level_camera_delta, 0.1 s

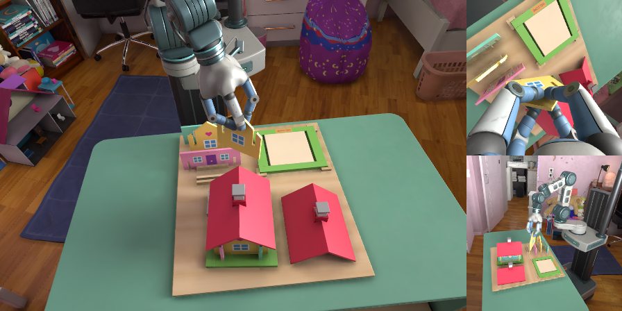R -11 474 499, 29 95 -15, 25 -23 -94, 7, tips 0 -13 156, 13 0 156, 0 13 156, -13 0 156. Camera 683, -4 77 64, 100 5 0

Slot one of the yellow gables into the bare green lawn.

R531506511501518502493t500523484i466500473m500466474r534500474
